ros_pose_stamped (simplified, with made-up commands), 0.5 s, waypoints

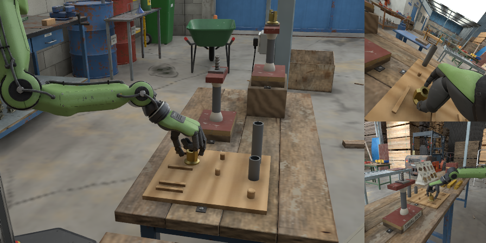R 517 -336 33, 19 5 -98, 85 -51 14, 26, tips 15 18 125, 15 75 126, 6 44 74, -10 40 66. Base. Camera 194 -1274 530, 28 88 -38, 95 -31 -1
pose: {position: {x: 0.5174, y: -0.3361, z: 0.0327}, orientation: {x: 0.864, y: 0.494, z: 0.093, w: 0.026}}
gripper: {position: 0.0260}
thumb: {thumb_x: 0.0149, thumb_y: 0.0183, thumb_z: 0.1248}
index: {index_x: 0.0151, index_y: 0.0748, index_z: 0.1256}
middle: {middle_x: 0.0061, middle_y: 0.0438, middle_z: 0.0744}
ring: {ring_x: -0.0099, ring_y: 0.0402, ring_z: 0.0665}
base: {forward: 0.0000, left: 0.0000, turn_left: 0.000}

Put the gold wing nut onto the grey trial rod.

pose: {position: {x: 0.5173, y: -0.3362, z: 0.0328}, orientation: {x: 0.864, y: 0.494, z: 0.093, w: 0.026}}
gripper: {position: 0.0000}
thumb: {thumb_x: 0.0150, thumb_y: 0.0313, thumb_z: 0.1249}
index: {index_x: 0.0152, index_y: 0.0636, index_z: 0.1257}
middle: {middle_x: 0.0061, middle_y: 0.0438, middle_z: 0.0750}
ring: {ring_x: -0.0099, ring_y: 0.0400, ring_z: 0.0669}
base: {forward: -0.0001, left: 0.0000, turn_left: 0.000}
